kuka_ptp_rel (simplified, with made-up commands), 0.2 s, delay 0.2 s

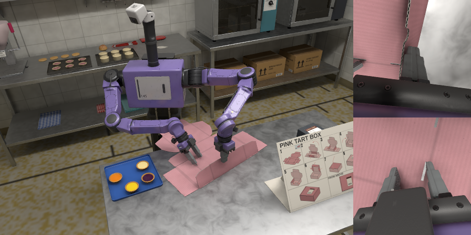R joints 60 -5 94 84 -116 -71 46, 409 252 861, 25 53 -81, 91 -42 0, 50. L joints 124 71 44 104 -57 -89 6, 475 391 917, 0 1 -100, 74 67 1, 0. Torso joints 750. Base. Camera 1534 337 1838, -83 -13 -54, -11 99 -7

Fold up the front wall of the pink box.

R: PTP_REL {A1 0.00, A2 0.00, A3 0.02, A4 -0.07, A5 0.04, A6 0.05, A7 -0.09}
L: PTP_REL {A1 -0.99, A2 0.15, A3 -0.91, A4 2.00, A5 -2.38, A6 2.27, A7 1.22}
